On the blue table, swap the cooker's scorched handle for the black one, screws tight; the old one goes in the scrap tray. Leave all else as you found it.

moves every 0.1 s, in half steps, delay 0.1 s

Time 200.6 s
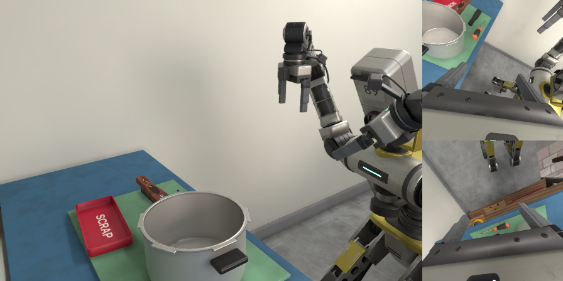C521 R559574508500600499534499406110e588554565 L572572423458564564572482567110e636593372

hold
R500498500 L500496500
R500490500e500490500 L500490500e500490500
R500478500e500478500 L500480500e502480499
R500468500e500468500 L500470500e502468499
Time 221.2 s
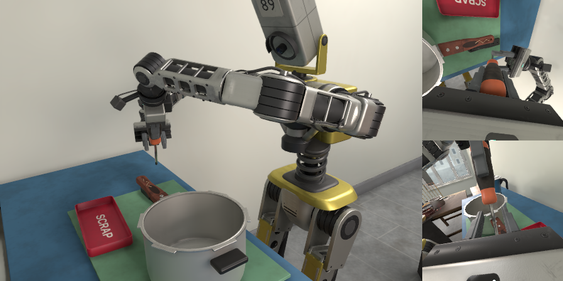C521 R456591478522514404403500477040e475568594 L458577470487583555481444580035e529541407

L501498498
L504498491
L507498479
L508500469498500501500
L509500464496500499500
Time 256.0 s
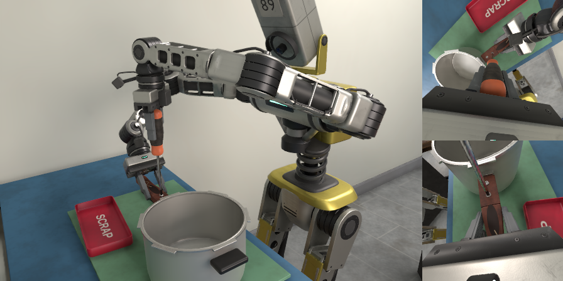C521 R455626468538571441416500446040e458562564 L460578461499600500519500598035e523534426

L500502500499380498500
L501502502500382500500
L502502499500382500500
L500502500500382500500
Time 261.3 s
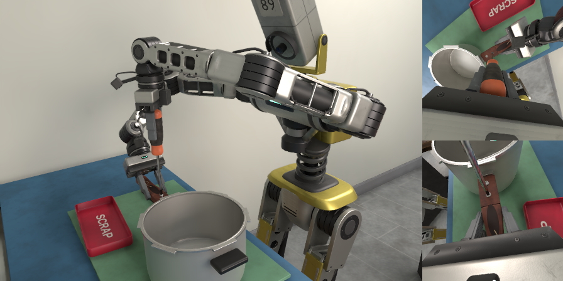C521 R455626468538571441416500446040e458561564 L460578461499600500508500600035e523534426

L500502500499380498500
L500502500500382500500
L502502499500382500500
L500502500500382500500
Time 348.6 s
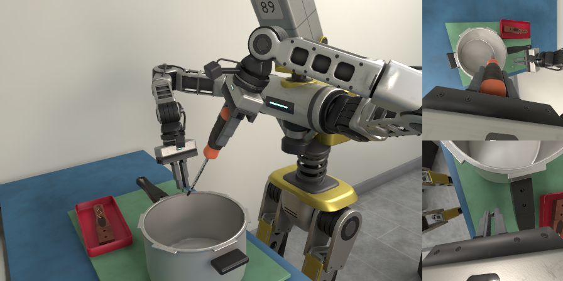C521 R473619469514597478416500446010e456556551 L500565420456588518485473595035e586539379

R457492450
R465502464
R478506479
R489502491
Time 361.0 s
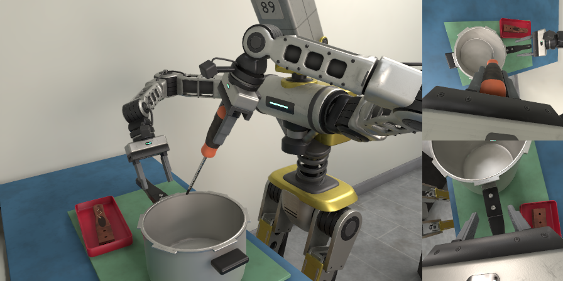C521 R458615464530584454416500446065e457564560 L498565422459589518485474595035e581537380

R491500513477500486500 L440496569493498481500
R495500505490500493500 L436496574492496477500
R499500502497500497500 L434494577492496477500
L435494579492496477500
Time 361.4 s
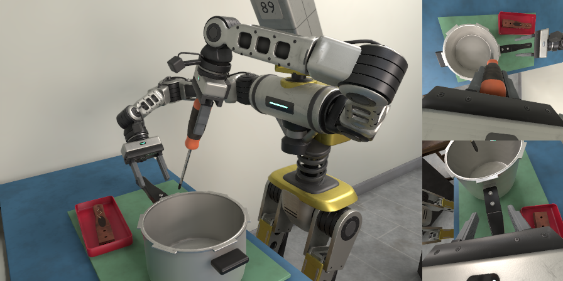C521 R455615467538571441416500446065e459570567 L486564436473595512479482596035e560528390

L435496579492498477500e401476605
L434494577490498478500
L441500571491498482500
L450512560493498483500
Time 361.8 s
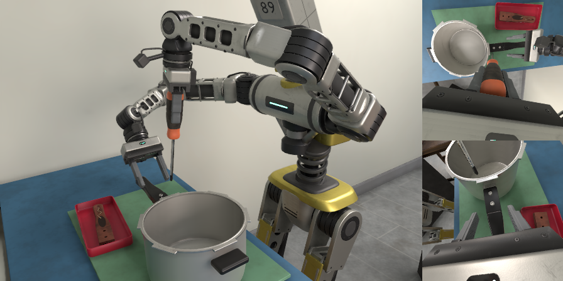C521 R455615468539571441416500446065e459570568 L472563453490599504475493597035e538523413

L464524541495498489500
L476538525496498493500
L489542511
L495538504
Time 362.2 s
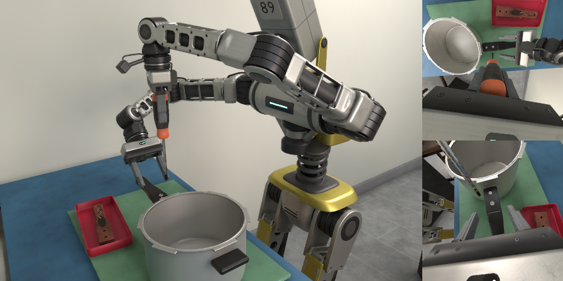C521 R455615468539571441416500446065e459570568 L464568463500600500474500596035e527527429

L498528501
L500514500
L500504500
hold
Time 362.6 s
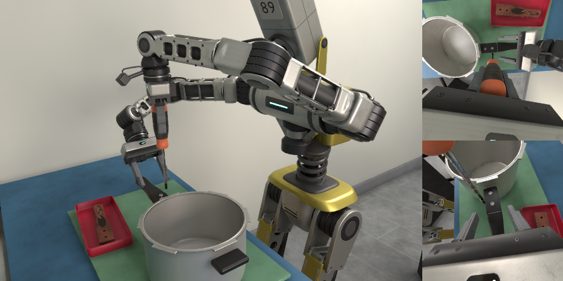C521 R455614468539571441416500446065e459570568 L463574463500600500473500596035e525529428

hold
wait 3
R500506500
R500514500498500499500
R500526500495500497500
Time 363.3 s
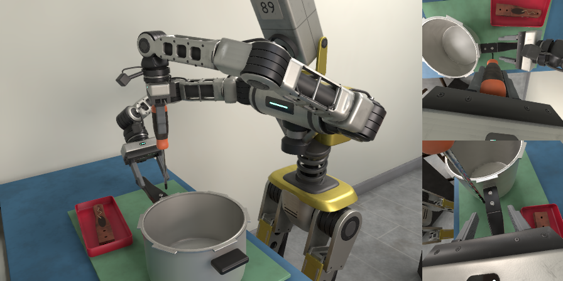C521 R455615468539571441416500446065e459570568 L464574463500600500473500596035e525529428

R498532501495500497500
R498534501495500497500
R500534500 L500500500500496500500
R500530500498500499500 L500500500500474500500
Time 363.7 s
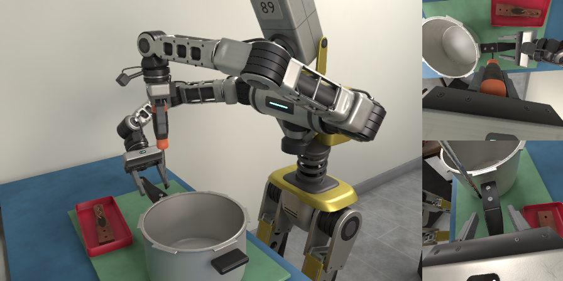C521 R455622468540568438416500445065e459574568 L464574463500600500473500596035e525529428

R500520500 L498500501500454500500
R500510500 L499498502500466500500
R500504500500500500460 L499498502500488500500
R500500500500500500460
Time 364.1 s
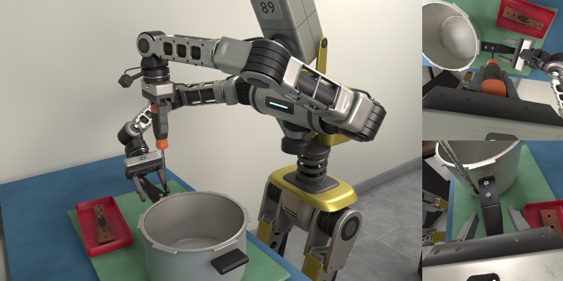C521 R455626468541567438416500445065e460577568 L463574464500600500452500588035e526529428

R500500500500500500460
R500498500500500500490
R500498500500500500490
R500500500500500500490
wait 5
R502498499
hold
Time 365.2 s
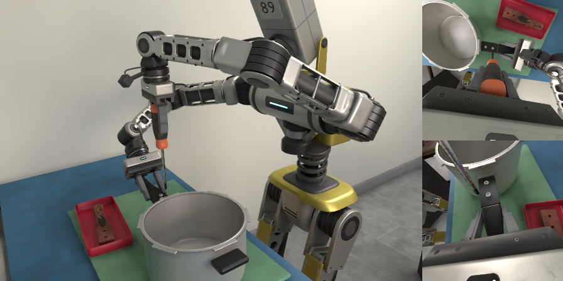C521 R455626468541567438416500445040e460577567 L463574464500600500452500588035e525529429

R501500498
hold
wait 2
L503502481500498500500
L504506463500496500500
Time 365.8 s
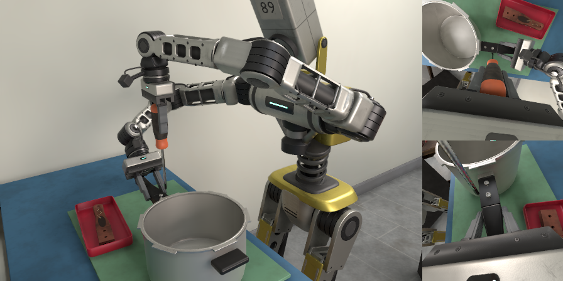C521 R455626468541567438416500445040e460577567 L463574464500600500452500588035e525529429

L506506455
L505506459
L504506476
L500506494
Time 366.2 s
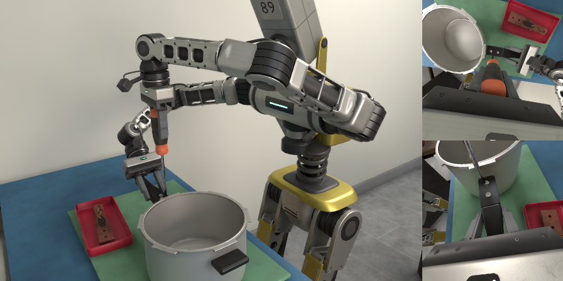C521 R455626467541567438416500445040e460577567 L464576455500600500451500587035e528529422

L500508500
L500512500500508500500
L500508500500548500500
L501506502500592500500
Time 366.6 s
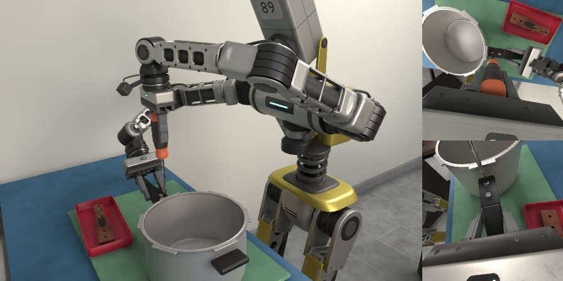C521 R455626467541567438416500445040e460577567 L464577454500600499452501588035e528530421

L500506500502614499500
L500506500502618499500
L500506500502618499500e496512493
L500506500500618500500
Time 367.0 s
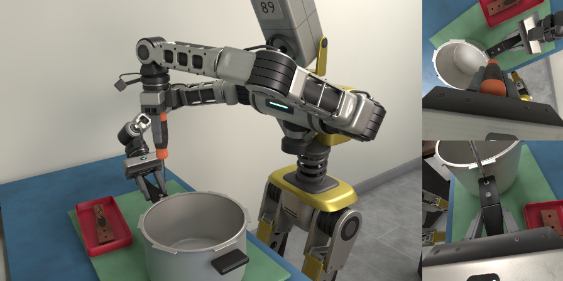C521 R455626467541567438416500445040e460577567 L464577454500600499525501597035e527533420

L500506500500620500500
L500506500500620500500
L499506498500618500500
L499506498500618500500
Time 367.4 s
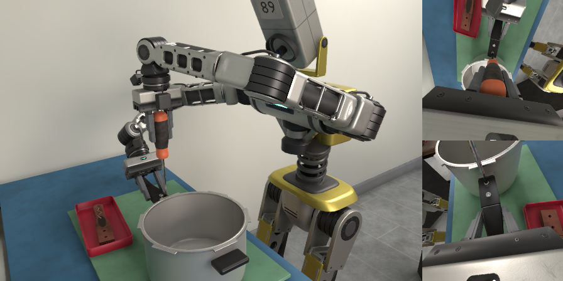C521 R455626467541567438416500445040e460577567 L464577454500600499590501543035e526535419

L499506498500618500500
L499506498500620500500
L498506499500620500500
L498506499500610500500
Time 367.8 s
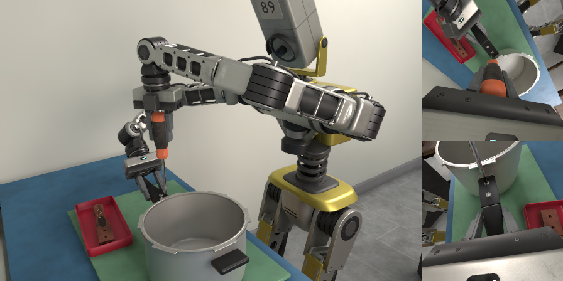C521 R455626467541567438416500445040e460577567 L465577454500600500591500459035e525539417

L498506499500570500500
L498506499500528500500
hold
hold
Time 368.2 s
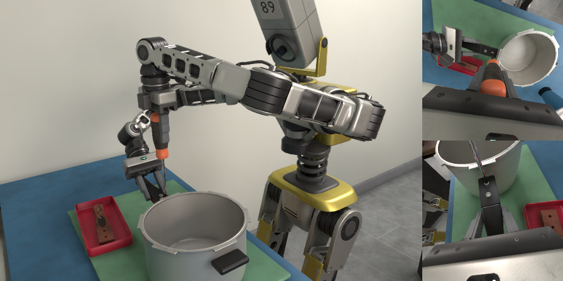C521 R455626467541567438416500445040e460577567 L464577454500600500558500418035e524540418

L499498498
L499490498500492500500
L500488500500450500500
L502494501501406502500
L502498501501386502500e508482500
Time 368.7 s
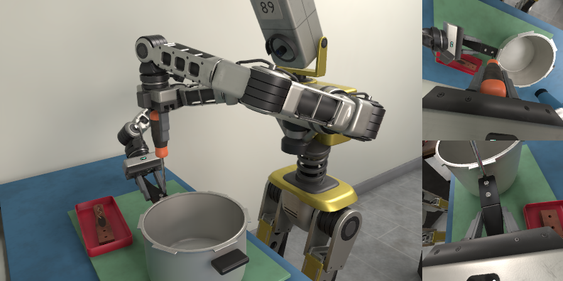C521 R455626467541567438416500445040e460577567 L464576454500600500569500428035e524539418

L500498500500384500500
L500498500500382500500
L500500500500382500500
L500500500500382500500
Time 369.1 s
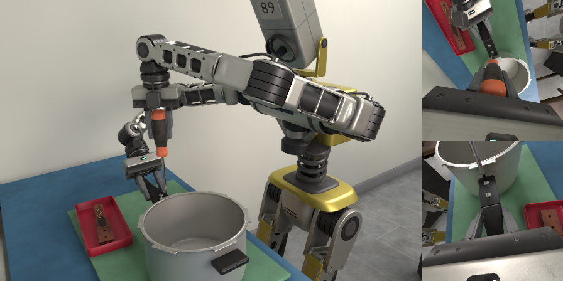C521 R455626467541567438416500445040e460577567 L464576454500600500600500505035e525536419

L501500502500380500500
L501498502500380500500
L500498500500382500500e506480507
L498500501500382500500
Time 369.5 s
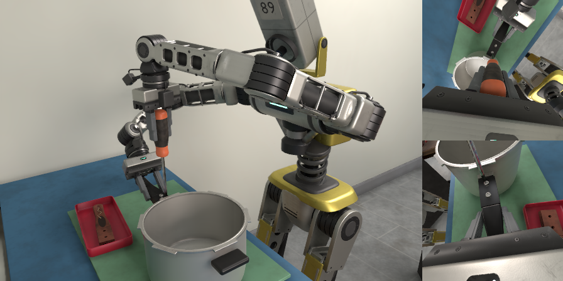C521 R455626467541567438416500445040e460577567 L464576454500600500560500580035e526534419

L498500501500382500500
L500500500500382500500
L500498500498382501500
L500498500500382500500
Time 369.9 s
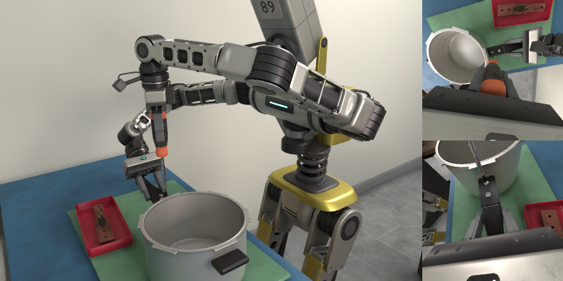C521 R455626467541567438416500445040e460576567 L464576454500600500477500597035e527530421

L499498498500380500500
L499498498500380500500e510480512
L500500500500382500500
L500500500500382500500
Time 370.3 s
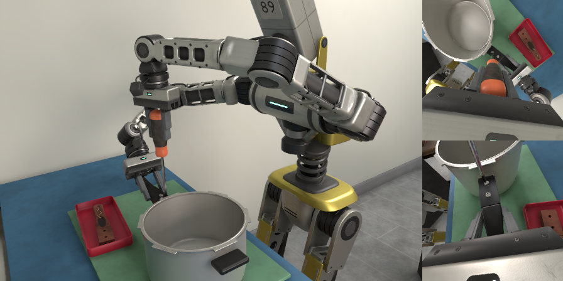C521 R455626467541567438416500445040e460577567 L464576454500600500410500544035e529527423

L501500498500382500500
L501498498500382500500
L502500499500390500500
L500506500500430500500
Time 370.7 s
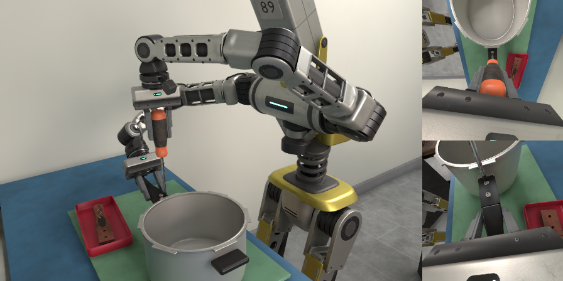C521 R455626467541567438416500445040e460577567 L464576454500600500409500459035e530523425

L500512500500482500500
L500510500500544500500
L498504501500592500500
L498504501502614499500e494516487
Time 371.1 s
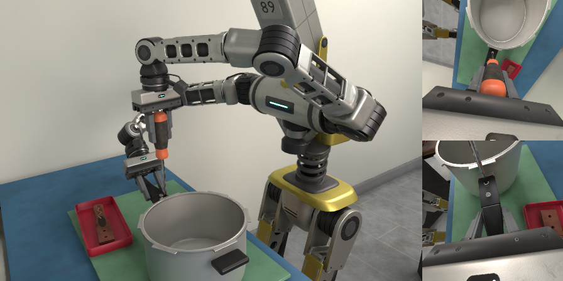C521 R455626467541567438416500445040e460577567 L464577454500600500417500444035e531523426

L498504501502620499500
L501502502500620500500
L501502502500620500500
L500502500502620499500
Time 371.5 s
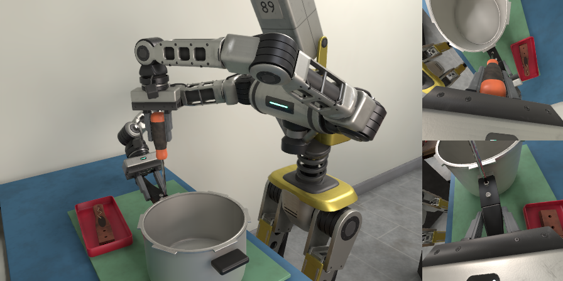C521 R455626467541567438416500445040e460577567 L464578454501600499403501526035e529526424

L500502500502620499500
L502502499502620499500
L502502501502620499500
L502502499502618499500
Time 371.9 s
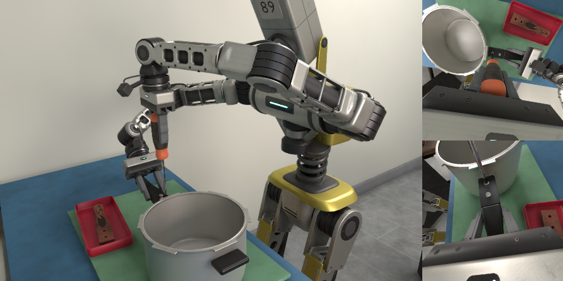C521 R455626467541567438416500445040e460577567 L464578454500600499459501591035e527530421

L502502499502618499500
L502502499500618500500
L502502499500620500500e495508497
L500502500499620498500
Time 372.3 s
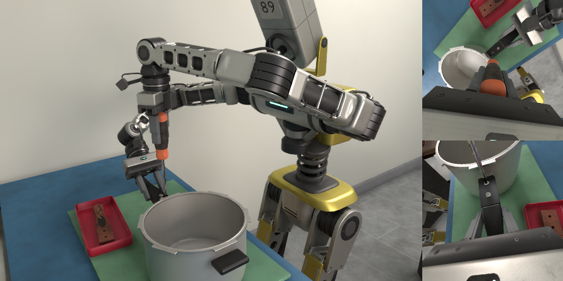C521 R455626467541567438416500445040e460577567 L464578454499600500544501590035e526534419

L500502500499618498500
L501502498500618500500
L501502498500618500500
L499502498500618500500
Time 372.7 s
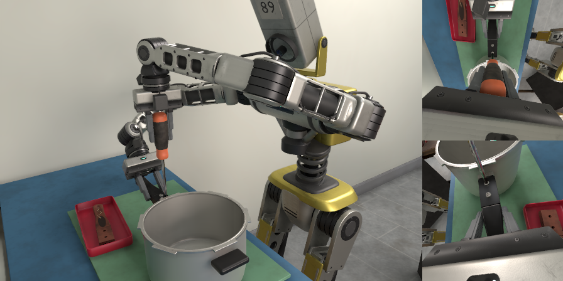C521 R455626467541567438416500445040e460577567 L465578454499600500597501523035e526536418

L499502498499620498500
L499502498500620500500
L499502498500610500500
L500502500500570500500
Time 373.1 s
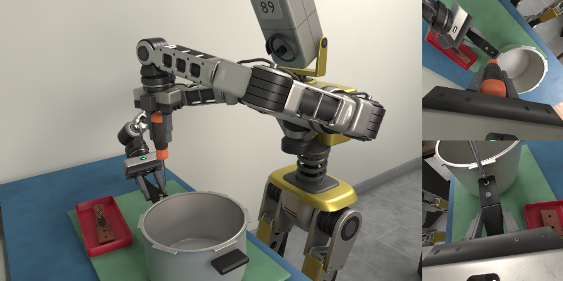C521 R455626467541567438416500445040e460577567 L465578454500600500580500439035e525539417

hold
hold
L500502500500500500500
hold
L500500500
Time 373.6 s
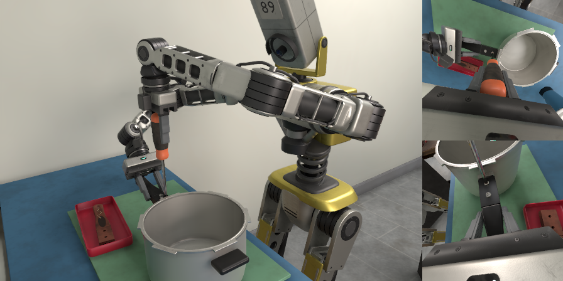C521 R455626467541567438416500445040e460577567 L465578454500600500557500418035e524540417

L500494500
L500490500500492500500
L500490500500450500500
L500496500500406500500
L500498500500386500500
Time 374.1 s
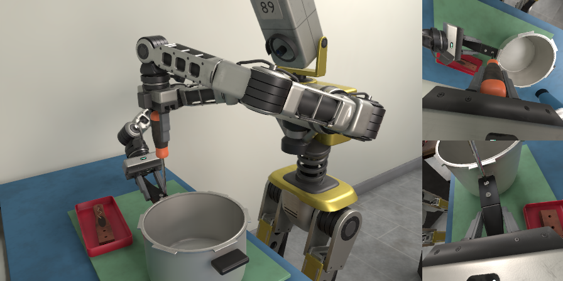C521 R455626467541567438416500445040e460577567 L465577454500600500569500427035e524539417

L500498500500382500500e507482504
L501498502500382500500
L501498502500382500500
L500500500500382500500
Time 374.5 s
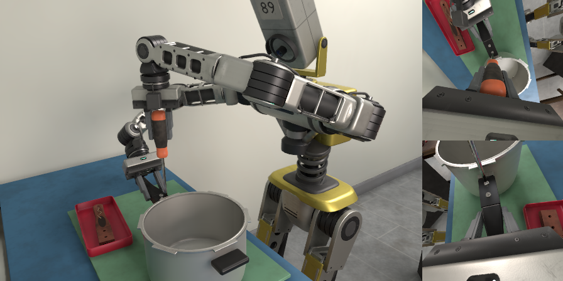C521 R455626467541567438416500445040e460577567 L465576454500600500600500505035e525536418

L500500500500380500500
L500498500498380501500
L500498500498382501500
L498500501500382500500
